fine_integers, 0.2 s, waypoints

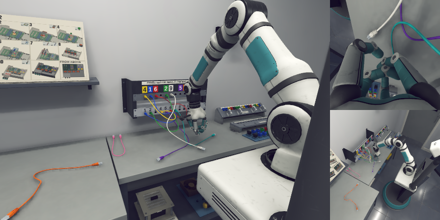R 569 -86 931, -15 -15 -98, 70 -71 0, 22, tips 0 -19 132, -15 5 122, 11 16 133, -11 16 133, 20 7 92. Base. Camera -144 447 1308, 87 -40 -27, -41 -91 2
56916,-8643,93062,28173,11556,-2946,2240,0,-1893,13228,-1474,464,12209,1149,1589,13296,-1093,1563,13313,2008,725,9206,0,0,0

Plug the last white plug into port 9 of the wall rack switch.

55510,-7698,91960,27907,11652,-2066,2176,0,-1884,13226,-1774,564,11408,1091,1566,13354,-1072,1585,13271,2008,625,9306,9,-1,0
